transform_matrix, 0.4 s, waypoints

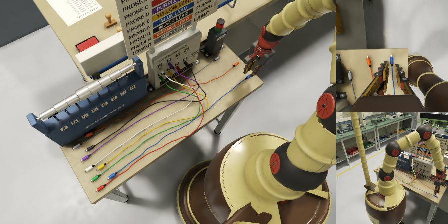R 404 -342 67, 0 -6 -100, -100 -1 0, 19. Camera 146 345 986, 32 -25 -92, -58 -81 2
matrix: 0.013 -1.000 0.000 0.404 -0.998 -0.013 -0.059 -0.342 0.059 0.001 -0.998 0.067; gripper: 0.019

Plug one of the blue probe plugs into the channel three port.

matrix: 0.014 -1.000 0.000 0.404 -0.998 -0.014 -0.059 -0.343 0.059 0.001 -0.998 0.021
